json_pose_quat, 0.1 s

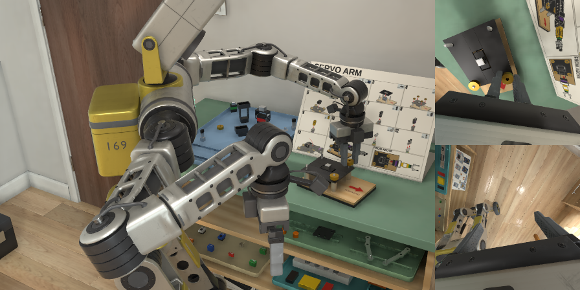R 220 -409 249, 0 0 -100, 0 -100 0, 110. L 546 154 81, 0 1 -100, 98 18 0, 24. Base. Camera 90 -1194 876, 5 88 -46, 99 -9 -6
{"right": {"position": [0.220, -0.409, 0.249], "rotation": [0.000, -1.000, 0.000, 0.000], "gripper": 0.110}, "left": {"position": [0.546, 0.154, 0.081], "rotation": [0.001, -0.639, -0.769, -0.003], "gripper": 0.024}, "base": [0.000, 0.000, 0.000]}

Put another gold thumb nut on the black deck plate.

{"left": {"position": [0.547, 0.154, 0.081], "gripper": 0.011}}
